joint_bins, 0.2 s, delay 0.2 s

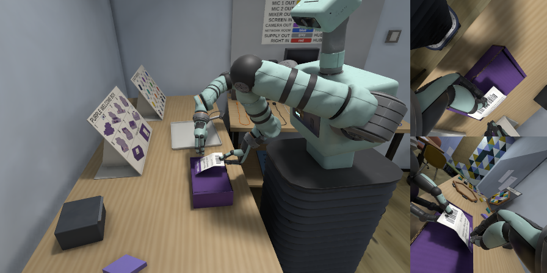R joints 65 60 -61 115 98 -43 4, 458 -52 126, 1 27 -96, 34 91 26, 0, tips 12 35 104, 18 42 105, 3 41 105. L joints 125 6 -116 125 82 -96 6, 387 -13 112, 99 0 -12, 12 0 99, 0, tips 13 -34 104, 19 -41 105, 1 -41 105. Torso joints 213. Base. Camera 509 669 590, -8 -87 -48, -99 10 -2

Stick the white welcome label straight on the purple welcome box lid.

128 128 128 128 127 128 129 0 128 128 128 128 128 128 128 128 128 128 128 128 128 128 128 128 1 128 128 128 128 128 128 128 129 127 128 128 128 128
